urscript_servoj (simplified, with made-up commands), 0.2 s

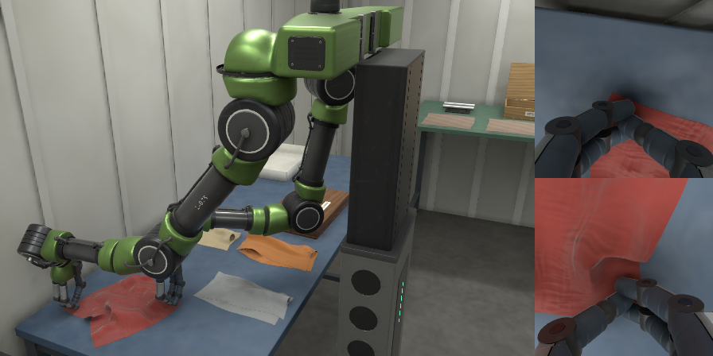R joints -39 5 96 28 -74 132, 411 108 876, 0 -1 -100, -8 -100 1, 0, tips 0 -1 143, 12 1 145, -12 2 145. L joints 7 31 59 39 -93 86, 647 226 875, 0 1 -100, 3 -100 -1, 0, tips 0 3 143, 12 0 145, -12 0 145. Torso joints 698. Base. Camera -304 1018 1690, 39 -84 -38, -91 -42 -1
right: servoj([-0.6797, 0.0946, 1.6750, 0.4962, -1.2932, 2.3035])
right: rq_move(255)
right: set_thumb([0.000, -0.001, 0.143])
right: set_index([0.012, 0.001, 0.145])
right: set_middle([-0.012, 0.002, 0.145])
left: servoj([0.1290, 0.5374, 1.0353, 0.6850, -1.6303, 1.4947])
left: rq_move(255)
left: set_thumb([0.000, 0.003, 0.143])
left: set_index([0.012, 0.000, 0.145])
left: set_middle([-0.012, 0.000, 0.145])
set_torso([0.698])
set_base([0.000, 0.000, 0.0000])

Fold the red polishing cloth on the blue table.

right: servoj([-0.6769, 0.0878, 1.6824, 0.4971, -1.2963, 2.3019])
right: set_thumb([0.000, 0.015, 0.134])
right: set_index([0.012, -0.012, 0.138])
right: set_middle([-0.012, -0.011, 0.139])
left: servoj([0.1361, 0.5557, 1.0004, 0.6816, -1.6210, 1.4787])
left: set_thumb([0.000, -0.013, 0.134])
left: set_index([0.012, 0.014, 0.138])
left: set_middle([-0.012, 0.013, 0.138])
